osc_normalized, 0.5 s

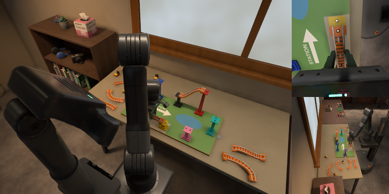R 389 123 881, 1 0 -100, -100 1 -1, 28. Base. Camera -217 -216 1706, 61 38 -70, 51 -86 -2

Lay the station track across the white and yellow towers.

[-0.003, 0.000, -0.103, -0.004, 0.002, 0.003, 1.00, 0.000, 0.000, 0.000]
